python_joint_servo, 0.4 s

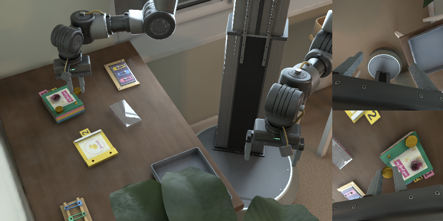R joints 6 3 75 89 -55 -96 -41, 252 -561 80, 0 0 -100, 36 -93 0, 24. L joints 21 -8 -26 83 10 -106 18, 509 65 179, 0 0 -100, 0 -100 0, 110. Torso joints 945. Base. Camera 1330 -50 1181, -68 -13 -72, -19 98 -1
right.servo_j([0.104, 0.051, 1.311, 1.556, -0.963, -1.676, -0.723])
right.gripper.move(0.024)
left.servo_j([0.374, -0.137, -0.460, 1.451, 0.176, -1.850, 0.307])
left.gripper.move(0.110)
torso.move(0.945)
base.move(0.000, 0.000, 0.000)

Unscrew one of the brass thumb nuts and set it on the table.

right.servo_j([0.024, -0.028, 1.411, 1.635, -0.615, -1.619, -0.274])
right.gripper.move(0.015)
left.servo_j([0.374, -0.138, -0.459, 1.449, 0.176, -1.849, 0.306])
